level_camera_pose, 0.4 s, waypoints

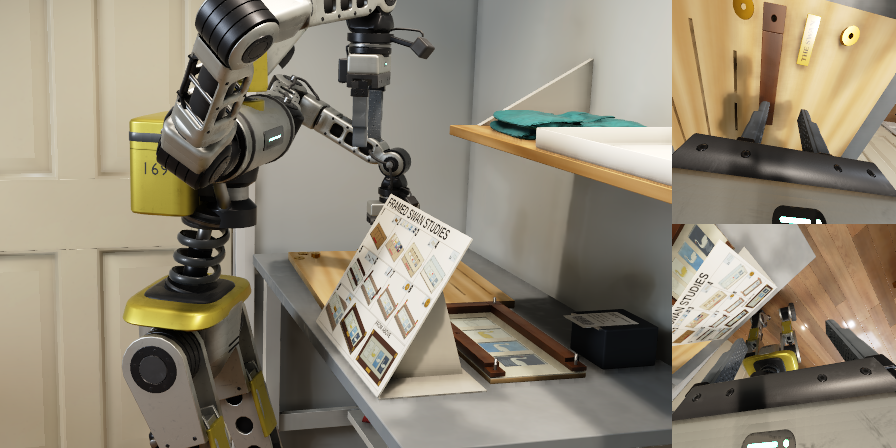R 52 166 1491, 0 100 0, -22 0 -98, 110. L 138 507 2149, 0 100 0, -99 1 -17, 41. Base. Camera 600, 1 20 98, 100 -3 0
R513541623500600500478500402110 L535627787500600500401501483041 B500500500

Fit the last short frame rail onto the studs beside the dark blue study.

R513541622 B500500437
